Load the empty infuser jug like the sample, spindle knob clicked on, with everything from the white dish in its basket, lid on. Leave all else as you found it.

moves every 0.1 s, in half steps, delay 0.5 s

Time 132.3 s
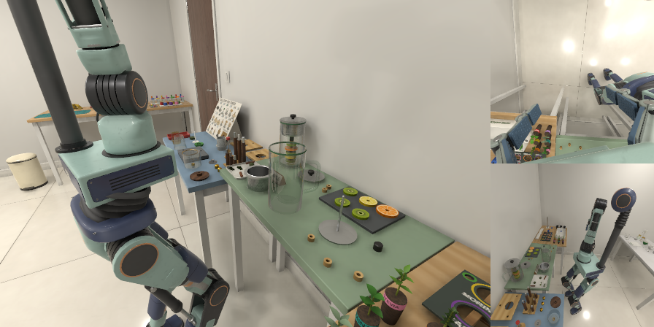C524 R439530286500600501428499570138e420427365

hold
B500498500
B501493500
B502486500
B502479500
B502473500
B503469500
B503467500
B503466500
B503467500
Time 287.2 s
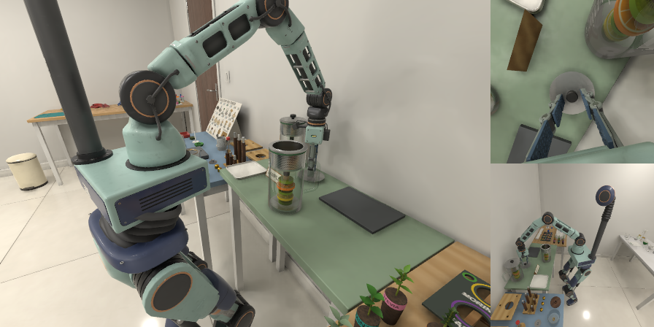C524 R563597449500600500540500592040e512466412

hold
hold
hold
hold
hold
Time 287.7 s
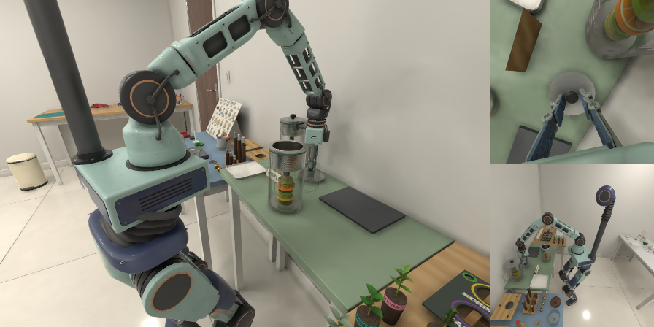C524 R563598449500600500540500592025e512466412

R500470500
R500436500
R500406500
R499394498
R499386498
R499388498
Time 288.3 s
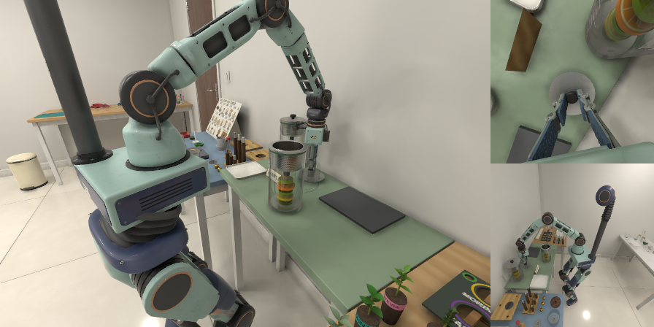C524 R563596449500600500540500592024e511465412

R498388496
R495390489
R482402469
R470416446
R456446424
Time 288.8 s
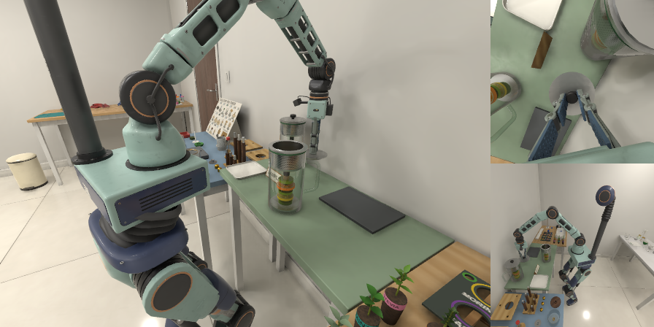C524 R563567449500600501540499592024e502451406

R449472409498500501500
R445490402
R445494402
R442496401
R443496403
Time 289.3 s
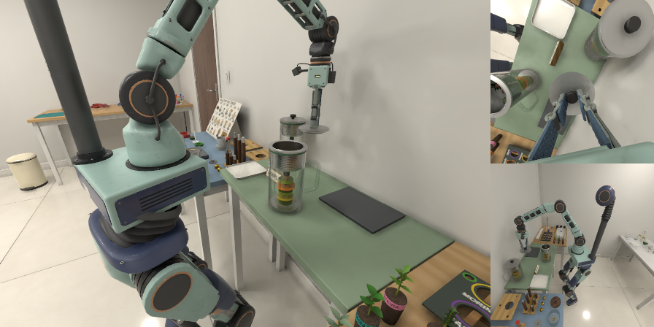C524 R557544439501600501540499592024e488437396

R449498409
R453498416
R466498439
R478498462
R491500482
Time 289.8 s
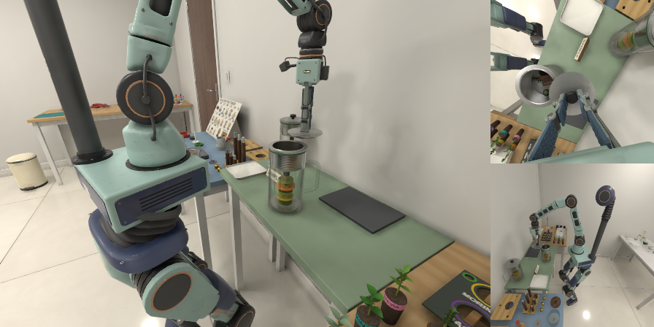C524 R542542412501600501540499592024e471427383

R497500495
hold
hold
hold
R486506512
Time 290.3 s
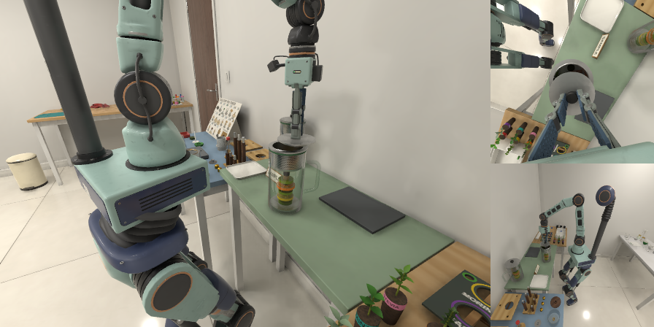C524 R533542398500600501540499592024e462424378

R474512524
R476514524
R485514514
R494516505
R498516501
R500514500
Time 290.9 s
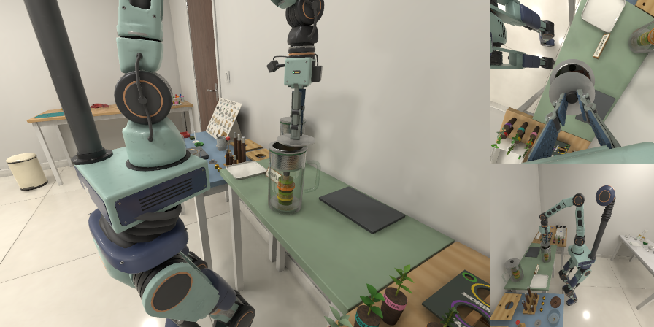C524 R531543400500600500540500592024e461424379

R500512500
R500508500
hold
hold
R500502500
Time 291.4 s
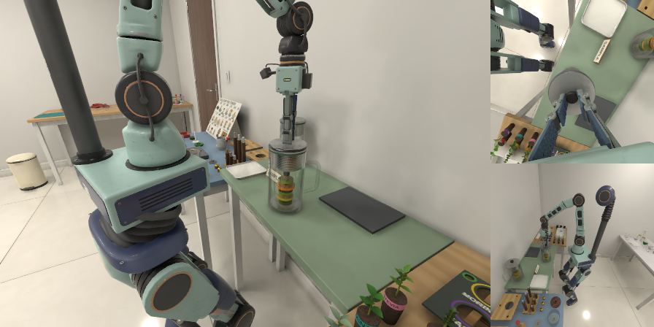C524 R529547402500600500540500592024e462424379

R500500500500500500521
hold
hold
hold
hold
hold
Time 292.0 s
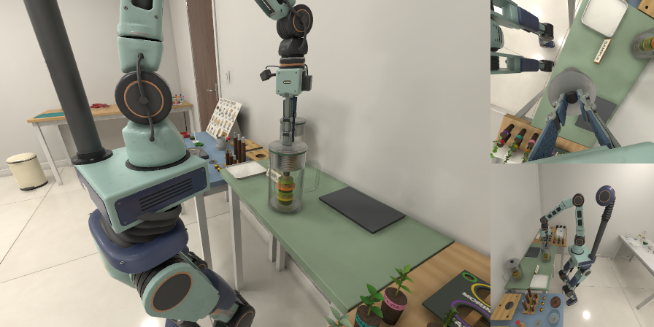C524 R529547402500600500540500592025e462424379

R500496500500500500515
R500478500
R500454500
R500430500
R499420498
R500422500
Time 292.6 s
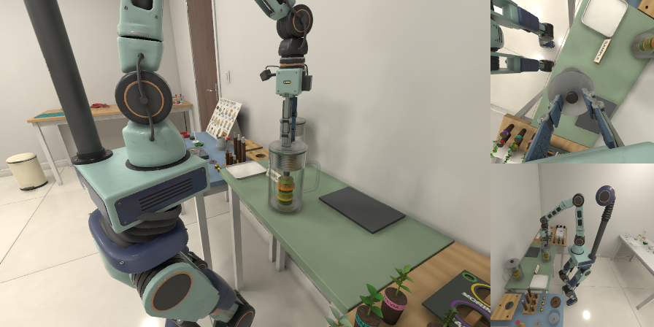C524 R529547402500600500540500592046e462424379

R500432500
R500452500
R500472500
R500488500
R500496500
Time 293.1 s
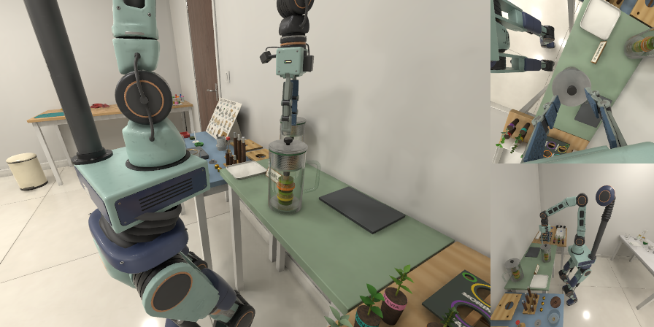C524 R529532402500600501540499592060e453423376

hold
R500500500
hold
hold
hold
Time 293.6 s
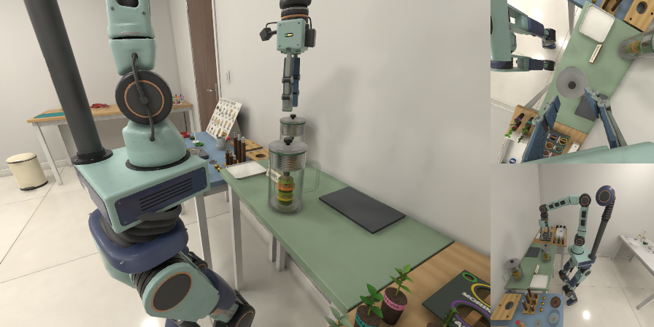C524 R529522402500600500540500592060e450423376

hold
hold
hold
hold
hold
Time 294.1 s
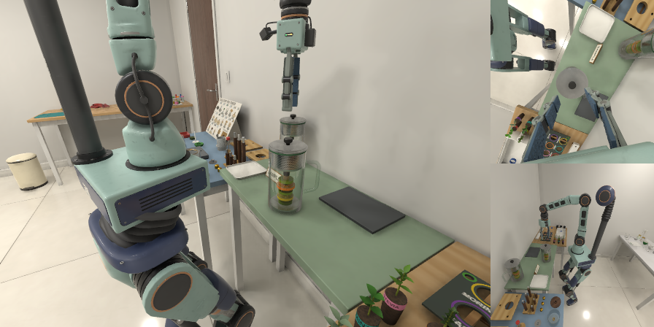C524 R529522402500600500540500592060e450423376

hold
hold
hold
hold
hold
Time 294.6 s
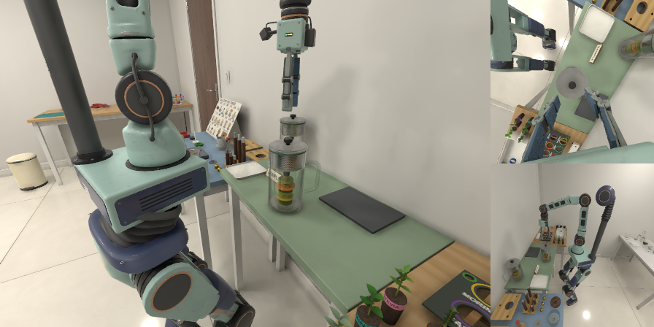C524 R529522402500600500540500592060e450423376

done
